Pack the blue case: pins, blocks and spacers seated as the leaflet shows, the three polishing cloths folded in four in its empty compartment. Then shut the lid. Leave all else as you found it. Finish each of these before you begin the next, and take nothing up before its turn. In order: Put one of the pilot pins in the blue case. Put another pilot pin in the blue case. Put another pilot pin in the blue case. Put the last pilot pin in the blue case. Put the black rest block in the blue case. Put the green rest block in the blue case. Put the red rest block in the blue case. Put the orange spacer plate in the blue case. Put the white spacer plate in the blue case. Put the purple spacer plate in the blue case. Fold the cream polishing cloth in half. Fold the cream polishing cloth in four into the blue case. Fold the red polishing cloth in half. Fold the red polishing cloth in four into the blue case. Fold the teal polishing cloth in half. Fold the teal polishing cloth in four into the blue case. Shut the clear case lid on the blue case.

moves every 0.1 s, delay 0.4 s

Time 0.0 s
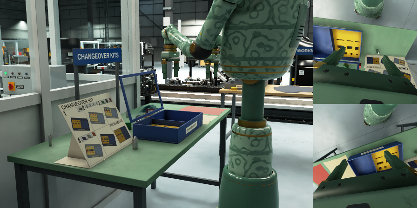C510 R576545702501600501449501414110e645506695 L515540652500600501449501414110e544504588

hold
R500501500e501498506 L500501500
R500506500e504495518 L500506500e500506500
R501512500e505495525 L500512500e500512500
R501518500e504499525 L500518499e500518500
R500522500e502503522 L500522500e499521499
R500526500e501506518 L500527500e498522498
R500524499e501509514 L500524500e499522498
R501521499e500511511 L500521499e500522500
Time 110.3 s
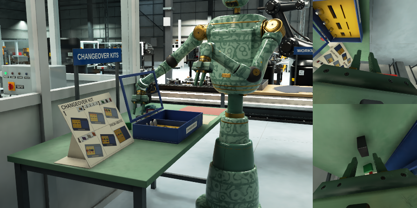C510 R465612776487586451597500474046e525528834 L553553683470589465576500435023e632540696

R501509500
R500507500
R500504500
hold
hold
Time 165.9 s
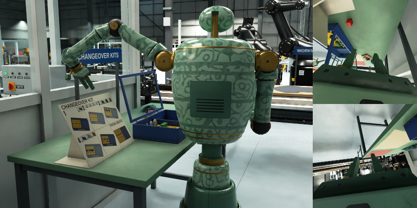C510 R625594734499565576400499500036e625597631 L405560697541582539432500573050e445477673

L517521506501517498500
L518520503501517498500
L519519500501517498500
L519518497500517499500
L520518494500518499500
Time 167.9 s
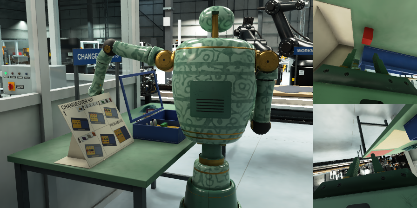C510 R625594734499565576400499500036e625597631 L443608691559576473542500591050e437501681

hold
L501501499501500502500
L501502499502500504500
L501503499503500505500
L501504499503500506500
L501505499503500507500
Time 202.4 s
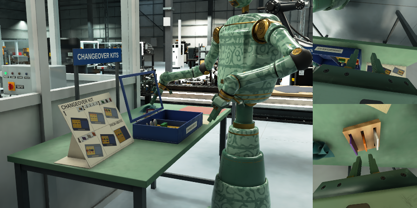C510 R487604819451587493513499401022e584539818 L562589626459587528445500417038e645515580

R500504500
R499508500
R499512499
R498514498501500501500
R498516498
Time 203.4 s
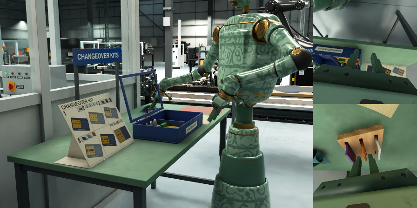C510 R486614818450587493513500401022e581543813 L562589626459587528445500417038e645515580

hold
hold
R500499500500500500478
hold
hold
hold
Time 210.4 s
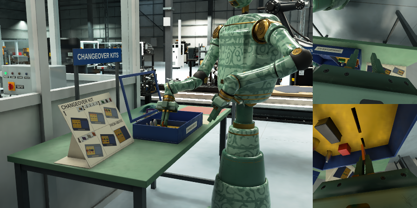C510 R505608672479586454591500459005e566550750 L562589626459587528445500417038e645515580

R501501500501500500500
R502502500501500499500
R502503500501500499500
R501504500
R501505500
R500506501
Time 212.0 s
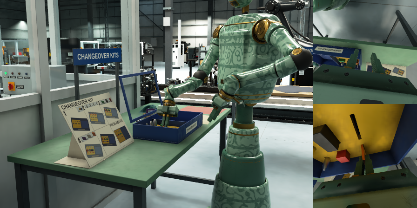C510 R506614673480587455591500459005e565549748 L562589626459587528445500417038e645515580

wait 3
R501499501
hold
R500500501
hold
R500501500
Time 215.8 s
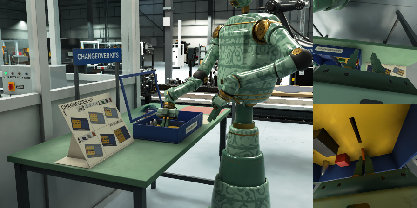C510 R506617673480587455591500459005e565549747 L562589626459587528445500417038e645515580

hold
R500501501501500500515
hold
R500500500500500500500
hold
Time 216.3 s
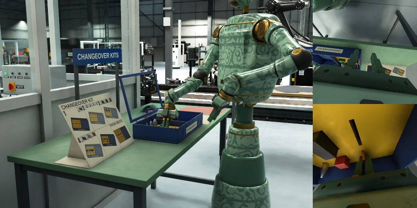C510 R506619672480587455591500459005e565548747 L562589626459587528445500417038e645515580

R500499500
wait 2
R500495500
R500490500
R501484501
R501480502
R502475503
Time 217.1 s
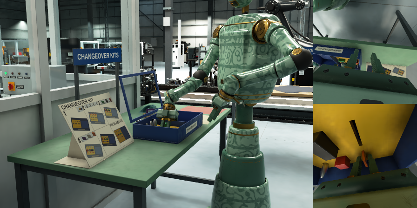C510 R506619673480587456591500459020e565548746 L562589626459587528445500417038e645515580

R502470505499500500500
R504466510
R507465517
R510470527500501499500
R512477537500502499500
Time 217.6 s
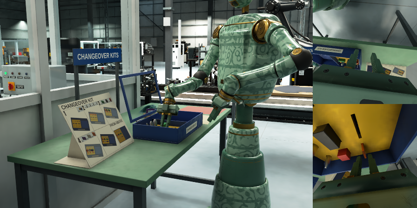C510 R506610673480587456591500459020e566550750 L562589626459587528445500417038e645515580

R514485543500503500500
R515491545500504500500
R515495546500505499500
R515496546500505499500
R515497546500506499500
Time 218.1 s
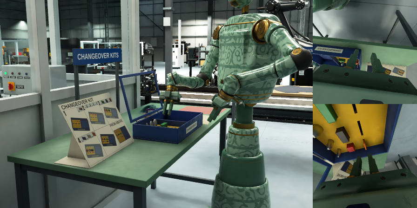C510 R510593685479587455590500457020e571555761 L562589626459587528445500417038e645515580

R515498547500506500500
R515499547500506500500e526496537
R515499547500506499500e527494536
R515499547500506499500e527490536
R514500547500506500500e527487537
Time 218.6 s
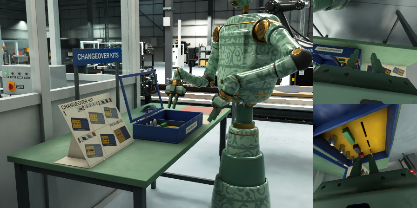C510 R518589709475587457586500449020e582557782 L562589626459587528445500417038e645515580

R514500547500506500500e528484536
R514500547500506500500e528481534
R513500547500506500500e529479531
R512500548500507500500e529478528
R510500548501507500500e528476525
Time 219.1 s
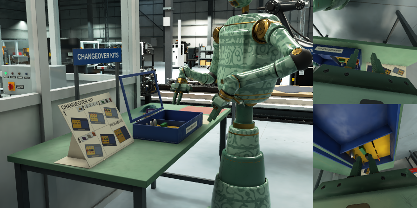C510 R526588734470587460580500440020e597553802 L562589626459587528445500417038e645515580

R509501548501507500500e527476521
R507501548500508500500e526477518
R506501549500508500500e524479514
R504501549500509500500e521480511
R501502549500509500500e517483508
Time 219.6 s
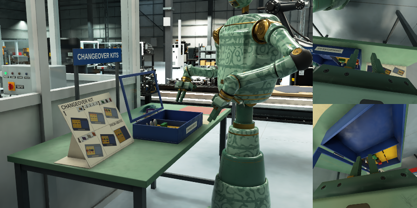C510 R533588759466587464572500431020e612542818 L562589626459587528445500417038e645515580

R498502549501509500500e512487505
R494502549501510500500e507490505
R489503548500511500500e500493505
R485504547500511500500e494497504
R479504545501511500500e487501504
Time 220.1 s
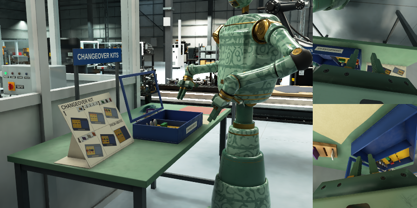C510 R535588785460586469561499421020e624530826 L562589626458587528445500417038e645515580

R475505542501512500500e481504504
R469506537501512500500e474506503
R464508531501512500500
R459509522500512500500
R455510512500510500500
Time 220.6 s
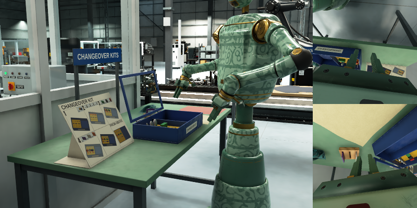C510 R528590811455586477545499411020e623527829 L562589626459587528445500417038e645515580

R453510501501508500500
R453510493501507500500
R455512486501507500500
R460515482501506500500
R473519475501504500500
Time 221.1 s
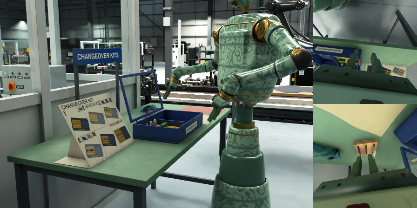C510 R508594825452586486525499403020e605531829 L562589626459587528445500417038e645515580

R486521470
R496522469500501501500
R501521474
R502521484
R501520493
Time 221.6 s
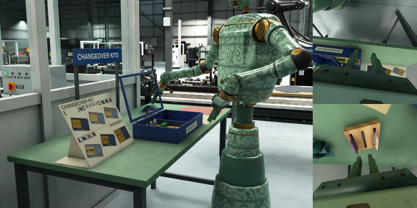C510 R487602818451587493514499401020e585539820 L561589626459587528445500417038e645515580

R500517499
R501512500
R501505500
R500501500
R500500500
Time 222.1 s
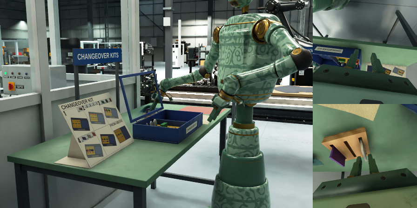C510 R486614808450587493513500401020e583545811 L562589626459587528445500417038e645515580

hold
R501500500500500500480
hold
hold
hold
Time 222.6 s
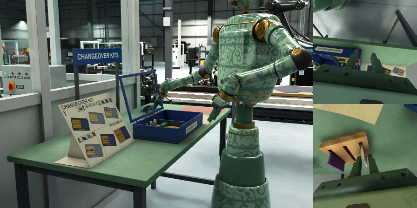C510 R486617808450586493513499401020e582545810 L562589626459587528445500417038e645515580

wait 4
R500496500
R500491500
R500485501e503499503
R500482502
R499479507
R498476514
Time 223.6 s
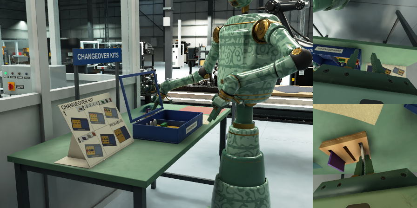C510 R487617808450587493513499401005e582545810 L562589626459587528445500417038e645515580

R497473520
R500472523
R509472524500498500500
R519475523500496500500
R530481519500494499500e528484522
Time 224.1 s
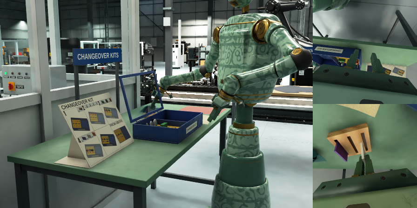C510 R486607811450586493513500401005e584543814 L562589626459587528445500417038e645515580

R538486514500493499500e534486518
R541490510500492500500
R542493507500492500500
R544495501500491500500
R543496494500490500500
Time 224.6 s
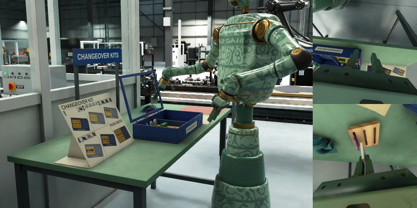C510 R493593822451587491518500402005e592534826 L562589626459587528445500417038e645515580

R541496485500489500500
R539497478500489500500e534496495
R535498472500489500500e530498493
R531498468499489500500e525498493
R527498464499489499500
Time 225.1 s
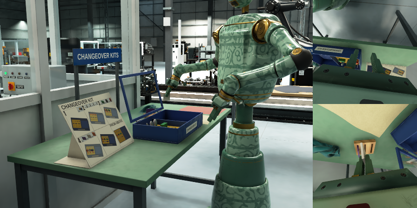C510 R515589824453587484534500406005e612527831 L562589626459587528445500417038e645515580

R523499461499490499500
R518499458500490500500
R513499456500491500500
R508499456499491500500e498510494
R504499456499491500500
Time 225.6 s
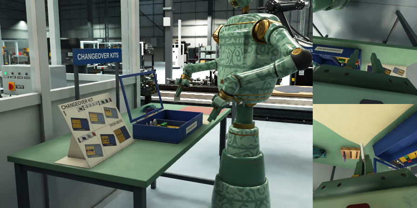C510 R533588809457587475552500415005e627525828 L562589626459587528445500417038e645515580

R500499456500492500500
R498498455500493500500
R495498456499493500500e480518491
R493499456499493500500e477521488
R492499457500493500500e474522486
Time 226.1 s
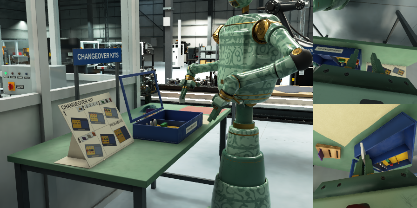C510 R539588786462587468566500425005e628529826 L562589626459587528445500417038e645515580

R491499457500494500500
R490499457499494500500
R489499458499494500500
R488498458500494500500
R488498458500495500500e473520471
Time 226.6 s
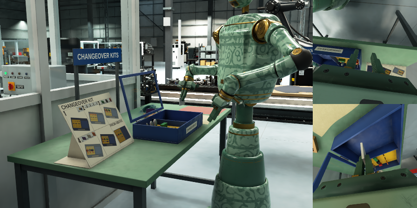C510 R537588763467587463575501434005e617539820 L562589626459587528445500417038e645515580

R488499458500495500500e475518468
R488500458500494500500e475515468
R488500459500494500500e475513468
R488499459499495500500
R487499459499495501500
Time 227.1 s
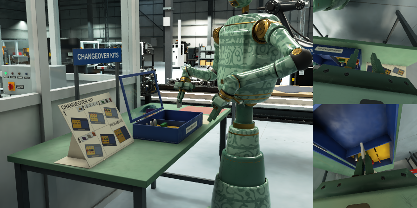C510 R531588742471587460581500441005e601550808 L562589626459587528445500417038e645515580

R487500459500495501500
R486501459500496500500
R486502459500496500500
R486505461499496501500
R486510463499497501500
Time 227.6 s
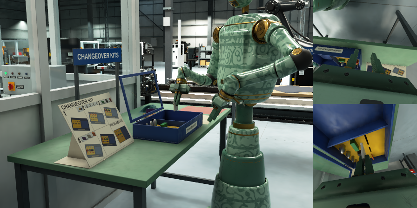C510 R524588717475587457587500450005e588557790 L562589626459587528445500417038e645515580

R488519469500497500500
R490526476500498500500
R493528485499499501500
R496527492
R499524496
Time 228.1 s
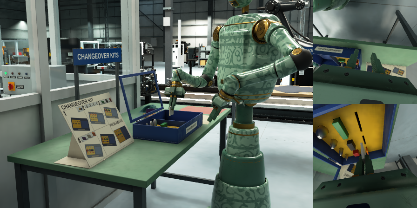C510 R516591696478587455590500456005e577557772 L562589626459587528445500417038e645515580

R500520498500500500500
R500515500
R500510501
R500506501
hold
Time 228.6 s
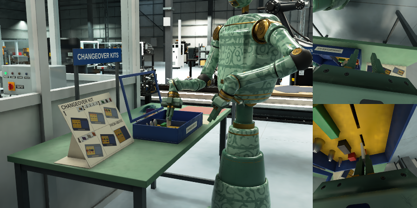C510 R513605687479587455591500459005e574556765 L562589626459587528445500417038e645515580

hold
hold
R501500501499500500500
R501502501498500501500
R501504501497500501500
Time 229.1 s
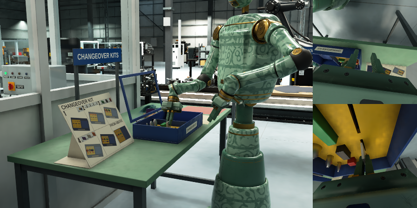C510 R512610687479587455591500459005e574556764 L562589626459587528445500417038e645515580

R501504501497500501500
R501503501497500502500
R501503501
R501503501499500500500
hold
R500501501
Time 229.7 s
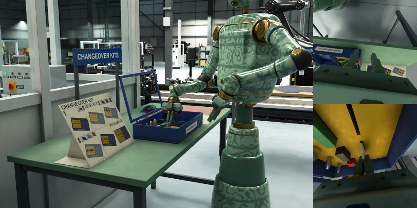C510 R513612688478585452591500459005e575556766 L562589626459587528445500417038e645515580

hold
R501500501501500500500
R501501501502500499500
R500502500503500498500
R500503500504500498500
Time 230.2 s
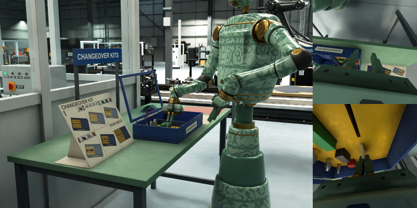C510 R513613688478584450591500459005e575556766 L562589626459587528445500417038e645515580

R500504500503500499500
R500504500502500500500
R500505500
R500505500
R500505500
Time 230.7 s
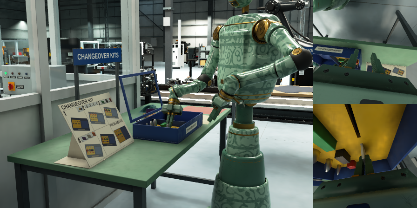C510 R513614688479586453591500459005e574556765 L562589626459587528445500417038e645515580

R500504500
R500504500
R501503500
R501502500
hold
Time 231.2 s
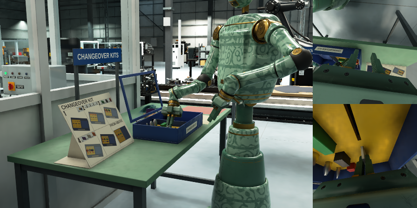C510 R513617688479587455591500459005e574556763 L562589626459587528445500417038e645515580

hold
R500500500500500499515
hold
hold
hold
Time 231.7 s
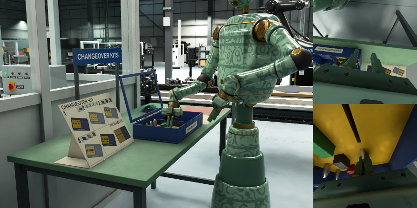C510 R513618687479587455591500459005e574556763 L562589626459587528445500417038e645515580

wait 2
R500495501
R500489501
R500483501500500501500
R501478502
R502473505e505502505
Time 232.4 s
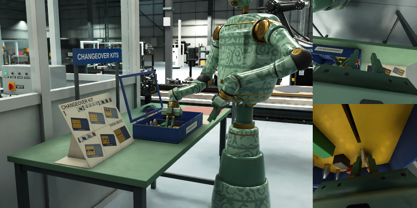C510 R513619687480587455591499459020e573556763 L562589626459587528445500417038e645515580

R503468507
R505464514
R508464522
R510472532500502500500
R512481539500503500500
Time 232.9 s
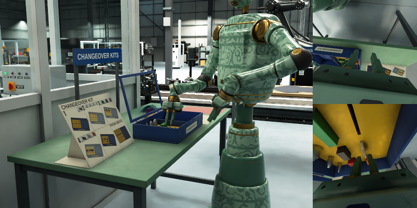C510 R513609689479587455591501459020e575556765 L562589626459587528445500417038e645515580

R513488544500505499500
R513493545500506499500
R512496546500506499500e523497536
R512497546500506499500e524494535
R512498547500507500500e525491536
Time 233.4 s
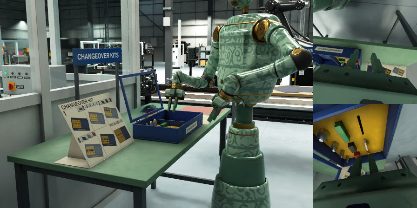C510 R517593700477586455590501457020e580557778 L562589626459587528445500417038e645515580

R512499547500507500500e526488536
R512500547500507499500
R511500547500508499500
R510500547500508500500
R510500547501508500500e528481527
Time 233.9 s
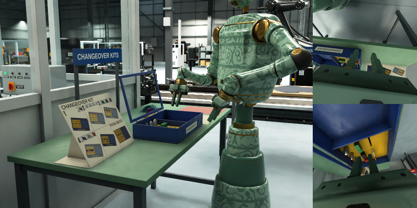C510 R523590724473586457585500447020e592555797 L562589626459587528445500417038e645515580

R508501547501508500500e528481523
R507501547500509500500e527479521
R505501548500509500500e525479518
R503502549500509500500e522480515
R500503549501510500500e519483511
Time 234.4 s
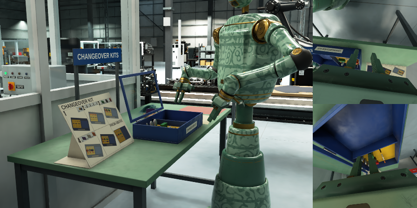C510 R530589752467587462576500435020e606545815 L562589626459587528445500417038e645515580

R498503548501510500500e515486508
R495503548500511500500e511489506
R492503548500511500500e506491505
R488504547501511500500e500495504
R484505546501512500500e494498503
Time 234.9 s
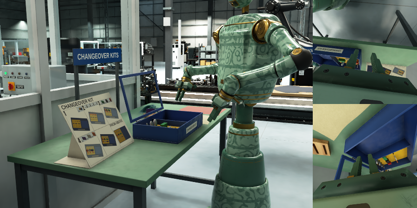C510 R532590777461587468564500423020e619534824 L562589626459587528445500417038e645515580

R479505544500512500500e489501503
R476505542500512500500
R473507539501512500500
R469507536501512500500
R464508530501511500500
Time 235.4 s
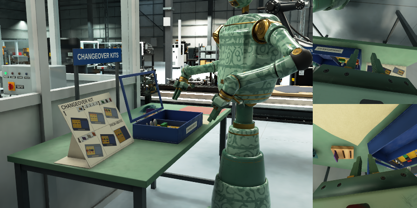C510 R526591803456587476547500412020e621530827 L562589626459587528445500417038e645515580

R460509523501510500500
R457510515501508500500
R456511508501507500500
R455513504501506500500e454513481
R458517502500505500500
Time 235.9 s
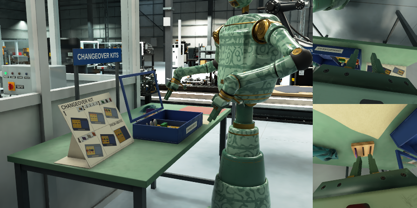C510 R511595823452587486527500404020e608532828 L562589626459587528445500417038e645515580

R471524500500504500500
R485528500
R495528499
R499524499
R500519499
